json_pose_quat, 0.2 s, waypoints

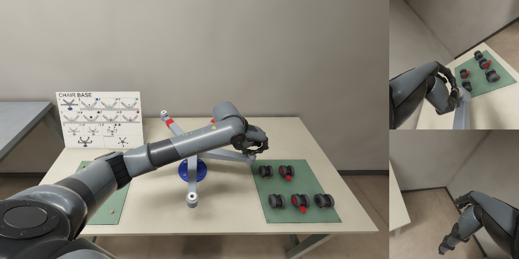R 498 -578 371, 0 -1 -100, 82 -57 0, 96, tips 17 -13 122, 29 106 123, 6 107 125, -18 107 121. L 597 -5 210, 6 -8 -100, -59 80 -10, 0, tips 17 -34 108, 25 -54 109, 6 -45 63, -14 -42 57. Base. Head 23 43. Camera 126 32 717, 67 28 -68, 39 -92 0
{"right": {"position": [0.498, -0.578, 0.371], "rotation": [0.003, 0.887, 0.462, -0.003], "gripper": 0.096, "thumb": [0.017, -0.013, 0.122], "index": [0.029, 0.106, 0.123], "middle": [0.006, 0.107, 0.125], "ring": [-0.018, 0.107, 0.121]}, "left": {"position": [0.597, -0.005, 0.210], "rotation": [0.015, -0.310, 0.949, -0.047], "gripper": 0.000, "thumb": [0.017, -0.034, 0.108], "index": [0.025, -0.054, 0.109], "middle": [0.006, -0.045, 0.063], "ring": [-0.014, -0.042, 0.057]}, "base": [0.000, 0.000, 0.000], "head": [0.400, 0.751]}

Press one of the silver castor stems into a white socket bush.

{"left": {"position": [0.597, -0.005, 0.200], "thumb": [0.019, -0.041, 0.105], "index": [0.025, -0.046, 0.104], "ring": [-0.013, -0.042, 0.057]}}
